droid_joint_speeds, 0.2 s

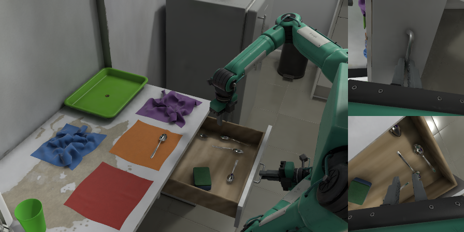R joints 92 52 -109 118 -98 81 -87, 490 -257 793, -2 -11 -99, -43 -90 11, 24. L joints 25 -6 -111 97 -44 -115 6, 280 -151 667, 94 0 -34, -34 0 -94, 8. Torso joints 539. Base. Camera 235 839 1692, 31 -72 -62, -92 -40 1

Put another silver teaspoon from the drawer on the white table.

[0.05, 0.11, -0.29, 0.17, -0.24, -0.03, -0.52, 0.78, 0.01, 0.00, 0.00, 0.02, 0.00, -0.01, -0.01, 1.00, -0.007, 0.000, 0.000, 0.00]
